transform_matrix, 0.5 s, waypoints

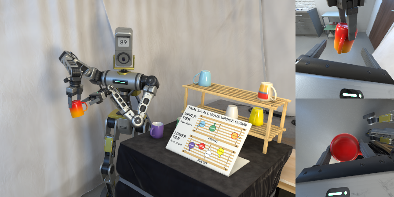R 476 -152 213, -4 -10 -99, -100 9 4, 76. L 402 -111 203, 89 -38 -25, -43 -87 -22, 104. Base. Camera 1987 796 784, -91 -28 -29, -31 95 3
right matrix: -0.086 -0.995 -0.045 0.476 -0.991 0.090 -0.098 -0.152 0.102 0.036 -0.994 0.213; gripper: 0.076
left matrix: 0.136 -0.431 0.892 0.402 -0.305 -0.875 -0.376 -0.111 0.943 -0.221 -0.250 0.203; gripper: 0.104
base: 0.000 0.000 0.000

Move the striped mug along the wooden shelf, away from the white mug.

right matrix: -0.086 -0.995 -0.045 0.476 -0.991 0.090 -0.097 -0.152 0.101 0.036 -0.994 0.214; gripper: 0.066
left matrix: 0.137 -0.433 0.891 0.474 -0.304 -0.874 -0.378 -0.142 0.943 -0.219 -0.251 0.183
